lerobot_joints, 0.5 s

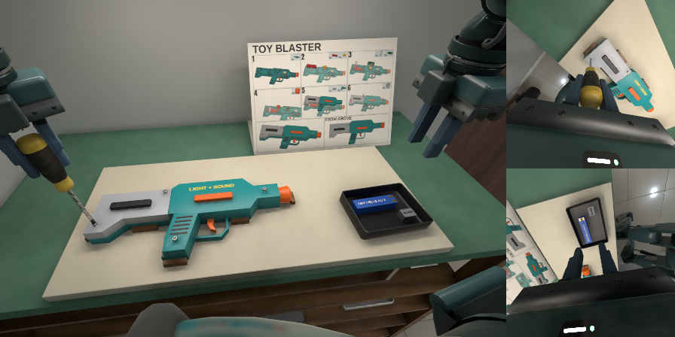R joints 96 88 -71 120 -76 112 -43, 316 -394 221, 0 0 -100, -98 20 0, 30. L joints 115 40 -100 98 110 -93 78, 459 174 222, 0 0 -100, 38 -93 0, 29. Torso joints 347. Base. Head -19 43. Camera 107 -27 460, 69 -24 -68, -33 -95 0
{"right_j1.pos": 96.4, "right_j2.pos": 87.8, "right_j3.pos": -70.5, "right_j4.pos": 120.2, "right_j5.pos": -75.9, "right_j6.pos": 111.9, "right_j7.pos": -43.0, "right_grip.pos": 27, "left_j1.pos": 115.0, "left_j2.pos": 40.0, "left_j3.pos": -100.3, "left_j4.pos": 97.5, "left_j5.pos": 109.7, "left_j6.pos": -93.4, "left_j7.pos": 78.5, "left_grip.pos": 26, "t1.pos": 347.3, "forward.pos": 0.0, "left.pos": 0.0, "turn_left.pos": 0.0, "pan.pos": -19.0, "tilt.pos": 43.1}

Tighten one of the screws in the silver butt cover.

{"right_j1.pos": 96.4, "right_j2.pos": 87.7, "right_j3.pos": -70.5, "right_j4.pos": 120.1, "right_j5.pos": -75.9, "right_j6.pos": 112.0, "right_j7.pos": -43.0, "right_grip.pos": 27, "left_j1.pos": 109.9, "left_j2.pos": 40.3, "left_j3.pos": -93.9, "left_j4.pos": 97.2, "left_j5.pos": 106.5, "left_j6.pos": -97.1, "left_j7.pos": 10.1, "left_grip.pos": 0, "t1.pos": 346.5, "forward.pos": -0.1, "left.pos": 0.1, "turn_left.pos": 0.0, "pan.pos": -19.0, "tilt.pos": 43.1}
